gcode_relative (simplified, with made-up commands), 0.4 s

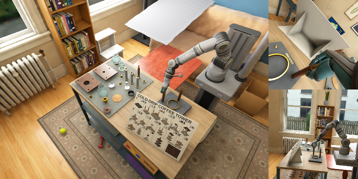R 457 -201 153, 0 0 -100, 99 15 0, 13, tips 13 24 104, 17 51 105, 3 49 105. Base. Camera 1162 181 1063, -47 -46 -75, -70 72 -1

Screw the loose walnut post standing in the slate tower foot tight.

G91 G1 X-1.1 Y0.7 Z-1.3 A0.1 B0.5 C-37.5 S0.0
